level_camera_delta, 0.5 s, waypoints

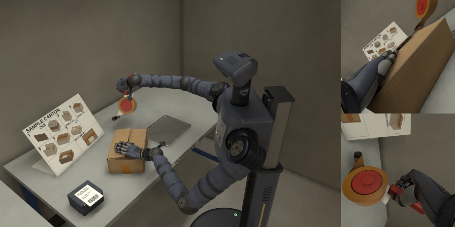R -298 838 1582, 10 71 70, -98 -4 19, 15, tips 18 29 124, 21 61 126, 4 59 125, -12 57 121, -27 56 109. L -238 1040 1181, -40 88 27, 74 48 -47, 31, tips 54 -104 75, 27 -146 94, 4 -155 101, -18 -146 96, -40 -123 84. Base. Camera 1088, -1 54 84, 100 2 0

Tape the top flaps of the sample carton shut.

R510495470512458505486t499538482i499477490m501491496r500496498l500499500 L499510497497500497499t504502500i500506507m500502502r501503503l501503504
